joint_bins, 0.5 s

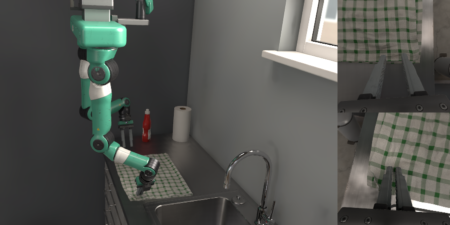R joints 31 -7 84 -154 96 -128, 171 -182 17, -5 53 -84, 100 9 0, 6. L joints 30 -9 107 -157 108 -111, 201 210 88, 2 -41 -91, -100 -6 0, 32. Torso joints 529. Base. Camera -215 -1568 927, 33 89 -33, 94 -33 6

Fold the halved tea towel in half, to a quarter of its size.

128 128 131 128 131 129 0 128 128 128 128 128 128 101 128 128 128 128
